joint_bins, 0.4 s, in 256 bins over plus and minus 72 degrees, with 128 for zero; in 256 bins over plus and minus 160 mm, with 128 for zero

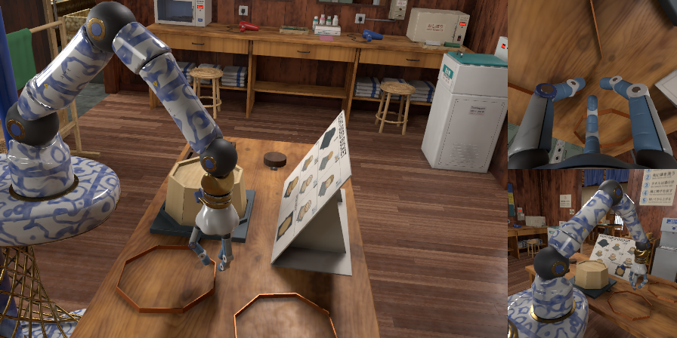R joints 21 39 -6 100 6 42 -29, 493 -211 55, 0 0 -100, 100 -3 0, 26, tips 0 -21 147, 18 11 146, -18 10 146. Torso joints 506. Base. Camera 495 -996 684, 8 89 -45, 100 -6 5

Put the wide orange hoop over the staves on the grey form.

129 133 128 128 129 124 128 45 128 129 128 128 128 128 128 128 128 128 128 128 128
